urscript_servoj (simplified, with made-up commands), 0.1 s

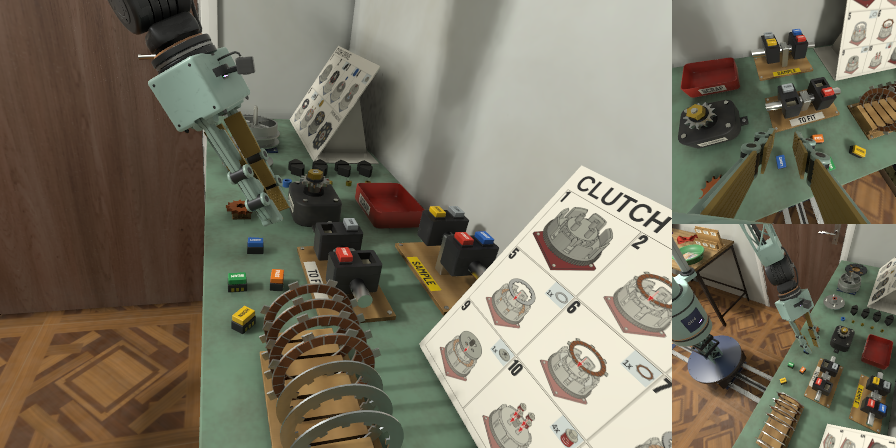R joints -12 41 116 -106 18 139, 871 76 97, 50 -20 -84, -40 -91 -3, 37. Torso joints 152. Camera 783 -545 403, 28 84 -47, 96 -25 11
servoj([-0.2094, 0.7212, 2.0216, -1.8561, 0.3152, 2.4263])
rq_move(202)
set_torso([0.152])

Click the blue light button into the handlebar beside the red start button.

servoj([-0.1752, 0.7120, 2.0595, -2.1081, 0.2203, 2.5025])
